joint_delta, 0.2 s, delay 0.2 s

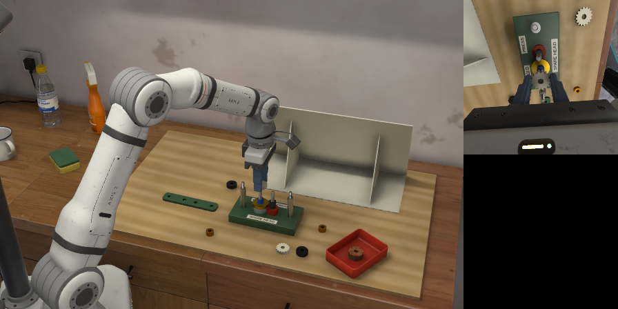R joints -34 29 92 0 59 -114, 530 313 128, 0 0 -100, -53 -85 0, 31. Torso joints 518. Base. Camera 230 -961 1077, 15 82 -55, 98 -19 -2

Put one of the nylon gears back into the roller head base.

R499503504500493501494 B500500500
